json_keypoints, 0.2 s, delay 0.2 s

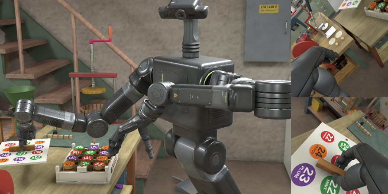R 480 -553 131, 11 -5 -99, -43 -90 0, 11, tips 15 34 124, 24 60 125, 7 60 125, -10 41 58, -21 40 52. L 347 148 292, 0 0 -100, -57 82 0, 96, tips 15 12 123, 21 -106 124, 4 -106 125, -13 -107 122, -28 -104 102. Base. Camera 958 1129 740, -54 -81 -23, -83 56 -2
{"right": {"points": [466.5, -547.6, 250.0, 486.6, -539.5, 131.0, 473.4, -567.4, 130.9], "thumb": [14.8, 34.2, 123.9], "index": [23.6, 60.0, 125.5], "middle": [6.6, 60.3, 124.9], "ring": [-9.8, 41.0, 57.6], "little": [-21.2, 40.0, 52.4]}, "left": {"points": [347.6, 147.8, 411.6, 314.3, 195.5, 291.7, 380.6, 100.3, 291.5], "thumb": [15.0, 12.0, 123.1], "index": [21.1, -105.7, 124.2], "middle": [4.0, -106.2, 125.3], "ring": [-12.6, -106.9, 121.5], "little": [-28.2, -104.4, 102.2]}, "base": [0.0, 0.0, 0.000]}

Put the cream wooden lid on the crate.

{"right": {"points": [446.9, -545.0, 261.2, 461.8, -535.1, 142.1, 461.1, -555.0, 142.0], "thumb": [16.8, 51.7, 117.9], "index": [22.0, 50.5, 122.3], "middle": [6.0, 51.5, 121.0], "ring": [-10.7, 42.6, 55.6], "little": [-21.5, 41.8, 50.7]}, "left": {"points": [347.0, 147.7, 411.7, 313.9, 195.3, 291.7, 380.1, 100.1, 291.6]}, "base": [-0.2, -0.2, 0.000]}
